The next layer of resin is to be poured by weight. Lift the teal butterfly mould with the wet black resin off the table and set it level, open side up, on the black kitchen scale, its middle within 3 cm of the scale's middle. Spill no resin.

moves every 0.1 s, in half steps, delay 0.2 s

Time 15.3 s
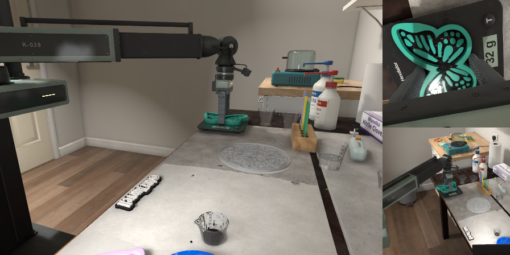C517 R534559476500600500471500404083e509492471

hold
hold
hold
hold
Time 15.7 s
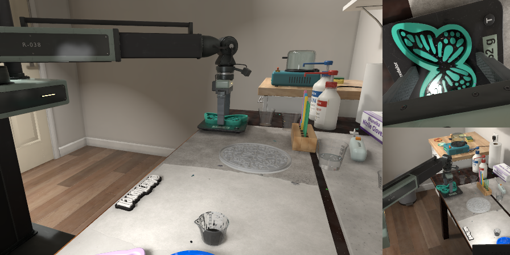C517 R534559476500600500471500404110e509492471

hold
R500496500
R500486500e498486499
R498470499e498470499
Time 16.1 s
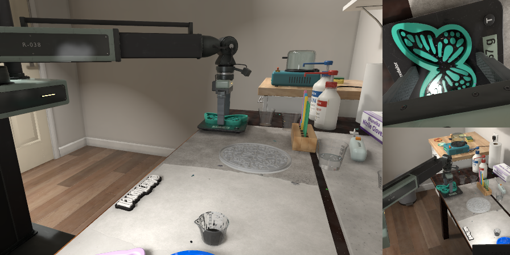C517 R534559476500600500471500404110e509492471

R498454499e498460499
R500444500e500456500
R500442500e500456500
R500444500e500458500
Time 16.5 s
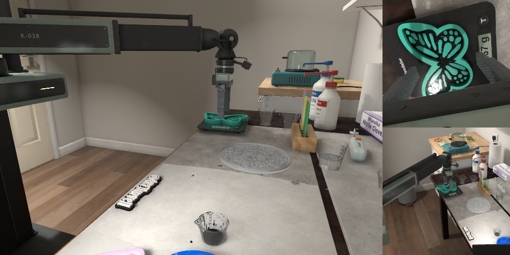C517 R534550476500600500471500404110e509483471

R500442500e500458500
R500444500e500458500
R500446500e500458500
R500452500e500458500
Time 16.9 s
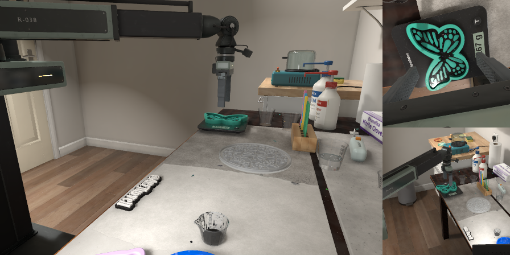C517 R534540476500600500471500404110e509473471

R500468500e500468500
hold
hold
hold
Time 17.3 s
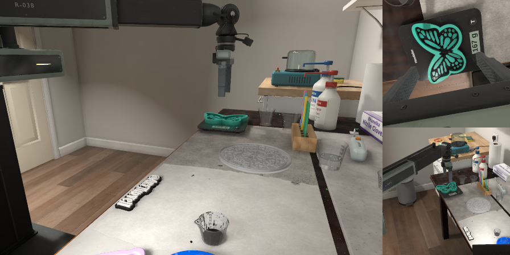C517 R533534476500600500471500404110e509467471

hold
hold
hold
hold
